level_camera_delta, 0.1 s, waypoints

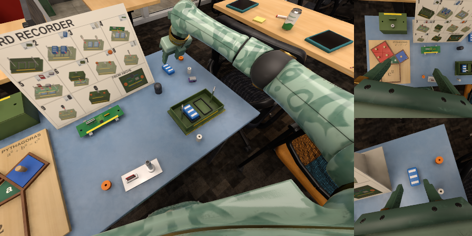R -27 380 553, -24 90 35, 83 0 55, 53. L -382 105 110, -13 94 31, 93 0 37, 110. Base. Camera 468, 0 84 54, 100 0 0

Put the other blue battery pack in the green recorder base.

R498520500501496500500 L500501501500499500500 B500500500
